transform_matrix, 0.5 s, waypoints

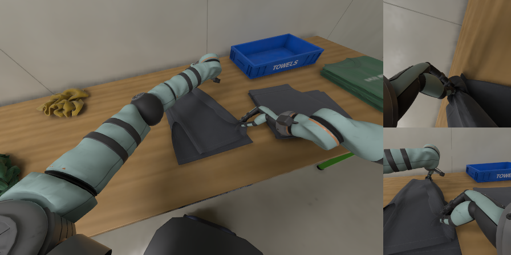R 530 -32 71, -12 74 -67, 99 16 0, 1, tips 9 30 105, 18 42 105, 1 46 107. L 772 248 55, 2 57 -82, -88 -39 -29, 0, tips 14 -30 105, 17 -41 105, 4 -39 105. Base. Head 18 38. Camera 219 26 431, 55 24 -80, 30 -95 -9
right matrix: -0.110 0.987 -0.118 0.530 0.658 0.161 0.736 -0.032 0.745 0.004 -0.667 0.071; gripper: 0.001; thumb: 0.009 0.030 0.105; index: 0.018 0.042 0.105; middle: 0.001 0.046 0.107
left matrix: 0.482 -0.876 0.018 0.772 -0.724 -0.387 0.571 0.248 -0.493 -0.288 -0.821 0.055; gripper: 0.000; thumb: 0.014 -0.030 0.105; index: 0.017 -0.041 0.105; middle: 0.004 -0.039 0.105
base: 0.000 0.000 0.000
head: 0.313 0.664

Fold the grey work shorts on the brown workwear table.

right matrix: -0.093 0.990 -0.103 0.532 0.665 0.139 0.733 -0.037 0.741 0.000 -0.672 0.031; gripper: 0.000; thumb: 0.016 0.062 0.089; index: 0.015 0.020 0.094; middle: 0.004 0.033 0.099
left matrix: 0.490 -0.872 -0.001 0.775 -0.716 -0.403 0.570 0.246 -0.497 -0.279 -0.822 0.030; thumb: 0.016 -0.062 0.089; index: 0.016 -0.023 0.096; middle: 0.004 -0.031 0.100
